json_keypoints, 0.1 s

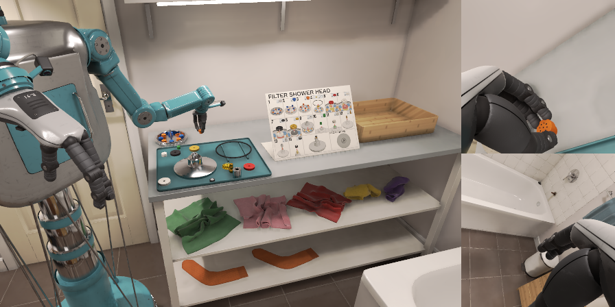R 524 -216 1229, 0 0 -100, 100 0 0, 96, tips 15 -12 123, 21 106 124, 4 106 125. L 114 689 882, 1 0 -100, 86 -51 1, 14, tips 16 -34 124, 24 -62 125, 7 -63 125. Base. Camera 898 -427 1465, -43 77 -47, 88 48 -3
{"right": {"points": [524.3, -216.5, 1348.9, 466.2, -216.2, 1228.9, 582.2, -216.2, 1228.8], "thumb": [15.0, -12.0, 123.1], "index": [21.2, 105.6, 124.3], "middle": [4.0, 106.3, 125.3]}, "left": {"points": [112.5, 688.5, 1002.2, 128.1, 680.1, 882.4, 99.2, 697.3, 882.1], "thumb": [16.1, -33.7, 123.7], "index": [24.1, -61.7, 125.1], "middle": [6.7, -62.9, 125.0]}, "base": [0.0, 0.0, 0.000]}

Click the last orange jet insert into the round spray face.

{"right": {"points": [524.2, -216.2, 1348.9, 466.1, -216.0, 1229.0, 582.1, -216.0, 1228.9]}, "left": {"points": [47.4, 701.0, 994.6, 57.2, 698.7, 874.6, 37.8, 703.7, 874.6], "thumb": [17.2, -55.1, 115.4], "index": [22.0, -48.2, 120.4], "middle": [6.0, -51.8, 120.4]}, "base": [0.1, 0.0, 0.000]}
